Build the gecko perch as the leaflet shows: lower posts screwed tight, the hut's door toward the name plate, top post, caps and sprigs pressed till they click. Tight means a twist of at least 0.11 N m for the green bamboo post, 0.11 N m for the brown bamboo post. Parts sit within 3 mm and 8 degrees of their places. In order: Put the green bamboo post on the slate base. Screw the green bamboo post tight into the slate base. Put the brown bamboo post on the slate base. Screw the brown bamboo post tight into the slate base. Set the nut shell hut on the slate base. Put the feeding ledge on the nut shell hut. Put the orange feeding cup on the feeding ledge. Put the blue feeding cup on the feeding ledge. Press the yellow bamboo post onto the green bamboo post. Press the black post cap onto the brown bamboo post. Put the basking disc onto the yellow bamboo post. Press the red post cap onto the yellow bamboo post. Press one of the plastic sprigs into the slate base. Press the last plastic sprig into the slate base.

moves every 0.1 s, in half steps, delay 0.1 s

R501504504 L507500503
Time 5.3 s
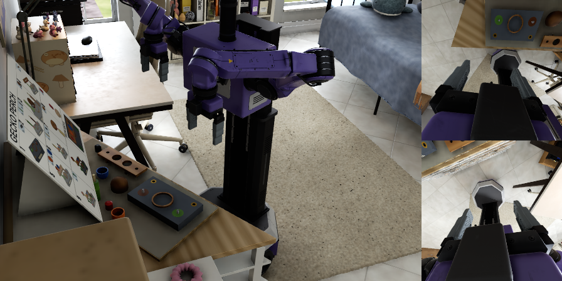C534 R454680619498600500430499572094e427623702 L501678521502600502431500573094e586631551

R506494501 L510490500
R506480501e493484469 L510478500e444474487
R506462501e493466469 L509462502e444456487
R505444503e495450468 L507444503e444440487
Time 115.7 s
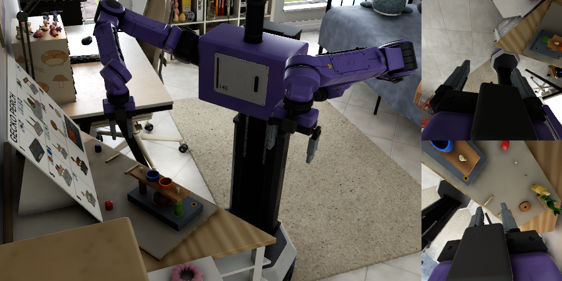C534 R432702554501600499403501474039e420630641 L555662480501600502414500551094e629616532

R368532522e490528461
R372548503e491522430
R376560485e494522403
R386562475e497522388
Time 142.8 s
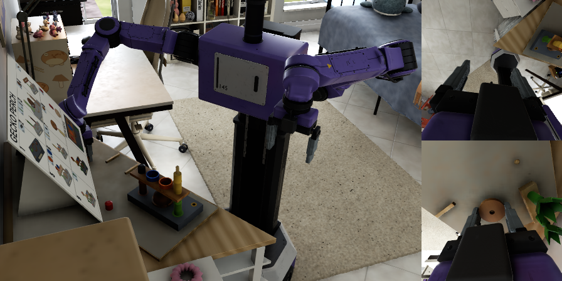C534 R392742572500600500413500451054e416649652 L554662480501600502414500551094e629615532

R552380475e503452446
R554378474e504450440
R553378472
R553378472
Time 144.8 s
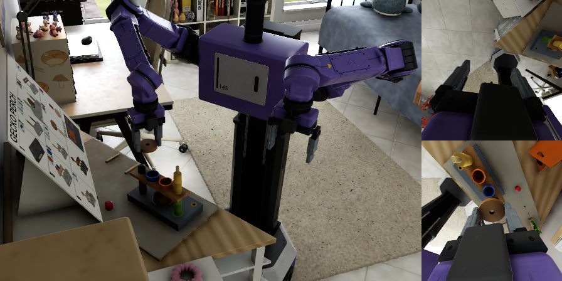C534 R462691522499600502413500451054e441614606 L555662480501600502414500551094e629615532

R593502435
R575504449
R558506463
R536508478
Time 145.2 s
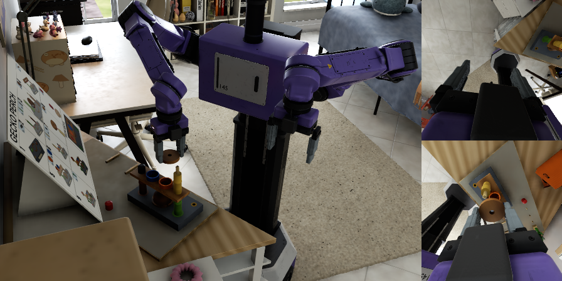C534 R478691510499600502413500451054e453616593 L555662480501600502414500551094e629615532

R518506490
R506504499498500500500
hold
hold
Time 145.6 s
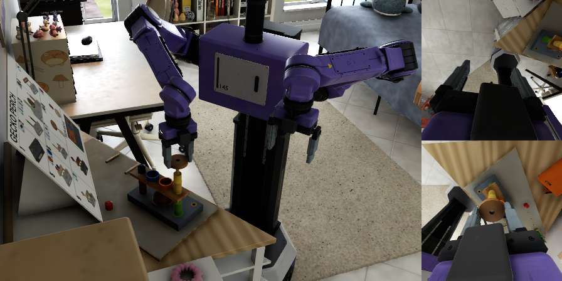C534 R483692507500600501413500451054e456617590 L555662480501600502414500551094e629615532

hold
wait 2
R502502510
hold
hold
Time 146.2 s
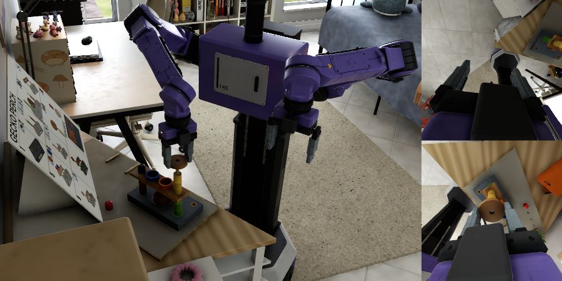C534 R483692507499600500413500451054e456617590 L555662480501600502414500551094e629615532

hold
hold
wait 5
R501512506
R501520506
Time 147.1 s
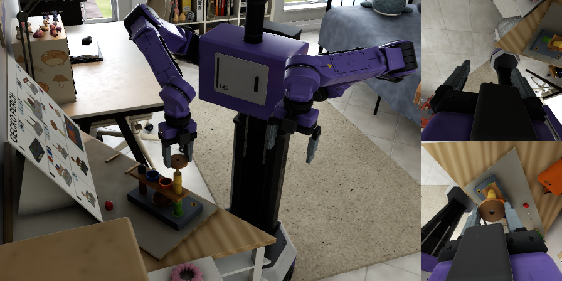C534 R482692507499600500413500451054e456617590 L555662480501600502414500551094e629615532

R501526506
R503524505
R503528505
R503532505e502558461
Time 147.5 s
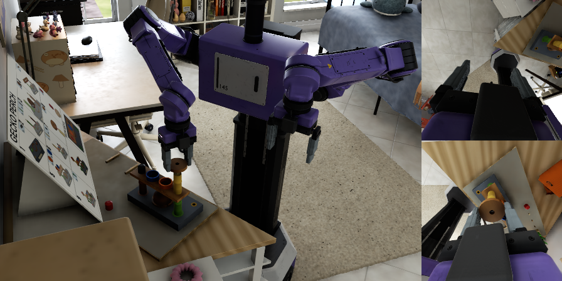C534 R482696507499600500413500451054e456618590 L555662480501600502414500551094e629615532

R501534506
R501532504
R501520504
hold
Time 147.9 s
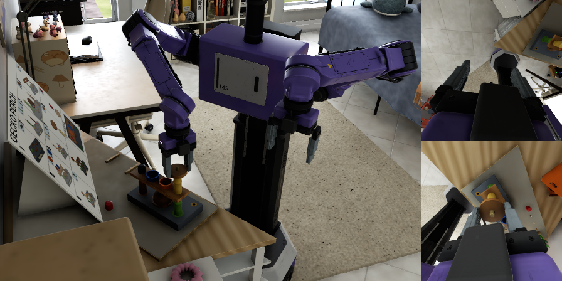C534 R482701507499600500413500451054e455621588 L555662480501600502414500551094e629616532

hold
R503502505500500500515
hold
hold
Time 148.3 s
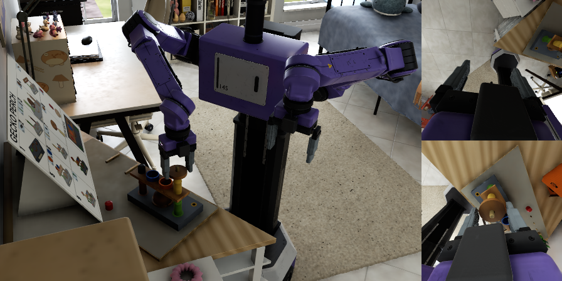C534 R482701507499600500413500451069e455621588 L555662480501600502414500551094e629616532

hold
R501498506
R495478513498504500500
R487456523498508498500
R468430542498516498500
